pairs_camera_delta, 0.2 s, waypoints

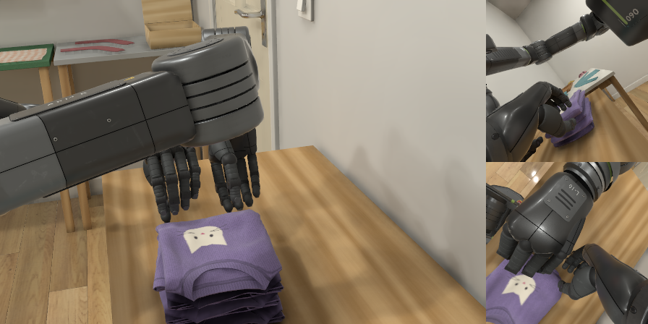R -15 56 931, 20 92 -34, -15 37 92, 25, tips 15 27 124, 21 67 126, 4 66 125, -13 67 122, -27 69 109. L -115 71 911, 19 92 -33, -15 36 92, 24, tips 15 -27 124, 21 -66 125, 4 -66 126, -12 -67 121, -27 -69 109. Base. Camera 489, -5 -93 -37

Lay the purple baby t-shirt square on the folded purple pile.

R: position x=+0 y=-4 z=+1 rotation rx=+0.7 ry=-0.2 rz=+0.3 grip=+1 thumb thumb_x=+0 thumb_y=+0 thumb_z=+0 index index_x=+0 index_y=+0 index_z=+0 middle middle_x=+0 middle_y=+0 middle_z=+0 ring ring_x=+0 ring_y=+0 ring_z=+0 little little_x=+0 little_y=+0 little_z=+0 | L: position x=-1 y=-2 z=+2 rotation rx=+0.1 ry=+0.0 rz=+0.0 grip=+1 thumb thumb_x=+0 thumb_y=+1 thumb_z=+0 index index_x=+0 index_y=+0 index_z=+0 middle middle_x=+0 middle_y=+0 middle_z=+0 ring ring_x=+0 ring_y=+0 ring_z=+1 little little_x=+0 little_y=+1 little_z=+0 | base forward=+0 left=+0 turn_left=+0.0
